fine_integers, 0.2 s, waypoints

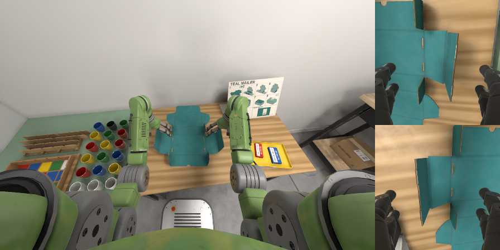R 509 -191 148, 0 14 -99, -1 99 14, 126, tips 18 -73 147, 18 73 147, -18 73 147, -18 -73 147. L 508 179 149, 1 -14 -99, -1 99 -14, 126, tips 19 73 147, 18 -73 147, -18 -73 147, -18 73 147. Base. Head 0 54. Camera 107 0 804, 58 0 -81, 0 -100 0
50928,-19130,14846,-150,31326,2158,12610,1841,-7269,14685,1842,7305,14678,-1842,7302,14678,-1842,-7321,14693,50790,17866,14881,-184,31294,-2219,12610,1871,7331,14667,1842,-7316,14653,-1842,-7315,14653,-1842,7305,14682,0,0,0,16,9495

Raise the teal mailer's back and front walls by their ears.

50083,-18753,14773,-185,31007,1862,10697,1841,-6107,14664,1842,6105,14678,-1842,6102,14678,-1842,-6221,14693,51504,17486,14900,-185,31322,-1946,10901,1871,6131,14667,1842,-6116,14653,-1842,-6115,14653,-1842,6105,14682,-9,-23,-1,25,9494
